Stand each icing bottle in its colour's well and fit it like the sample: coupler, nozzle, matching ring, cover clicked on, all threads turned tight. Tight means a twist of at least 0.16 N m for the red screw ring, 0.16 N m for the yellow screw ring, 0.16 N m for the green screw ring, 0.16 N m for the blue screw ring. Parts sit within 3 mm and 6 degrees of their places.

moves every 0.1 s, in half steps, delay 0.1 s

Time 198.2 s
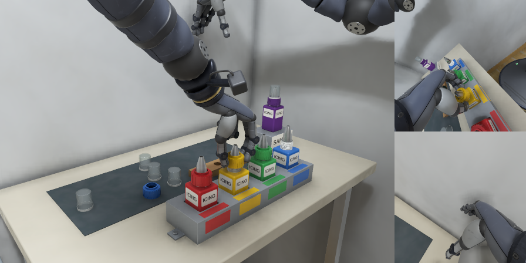C520 R509514489500600500430500571096t515488623i521606624m504606625r487607622l472604602e597501459 L519565398500600500420500439033t515478625i524430626m507430626r490460566l478460559e463470332

L499500499500552500500t500487497i499504498m499505497r500500498l501500498
L499502499500576500500t501482496i499506498m499507497r500500497
L499502501500594500500t500487497i499506499m500506498l501500497
L501500501500602500500t500487497i499507499m500507498r500500497
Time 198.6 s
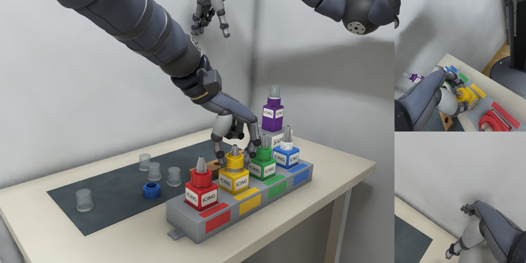C520 R509513489500600500430500571096t515488623i521606624m504606625r487607622l472604602e598501459 L519565398500600500404500473030t516476624i524431625m506431625r491460565l479460558e464479333

L501500501500604500500t500485496i499509498m500508497r500500497l500500498
L500500500499604501500t500483496m500509497l500500498
L500500500500604503500i499510497m500510497r500500497l500500498
L500500500501604501500l500499498
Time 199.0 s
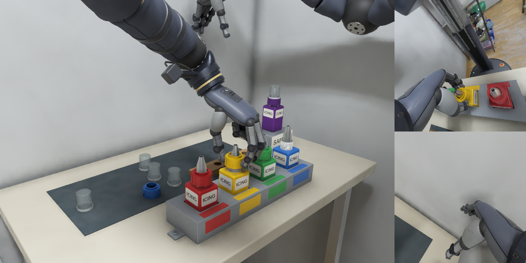C520 R509514489500600500430500571096t515488623i521606624m504606625r487607622l472604602e597501459 L519565398500600500412500548030t516476624i524431625m506431625r491460561l479460555e472483348

L500500500500604500500t499482495m500509497r499500497l500499498e551484572
L499500501499604501500
L499500501500604503500i498508498r500499498l500499498
L500500500501604501500
